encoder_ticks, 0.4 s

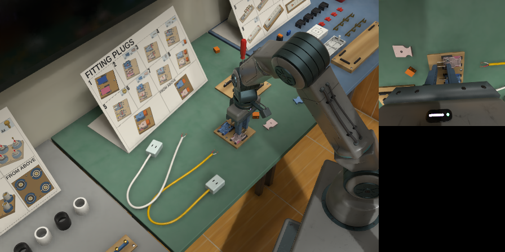R joints -13 30 -40 123 33 37 149, 447 -140 790, 0 0 -100, 31 95 0, 23. Torso joints 412. Base. Camera 147 788 1932, 30 -57 -76, -90 -44 -2
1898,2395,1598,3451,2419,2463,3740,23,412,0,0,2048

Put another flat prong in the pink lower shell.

1897,2394,1597,3451,2418,2464,3741,38,412,0,0,2048
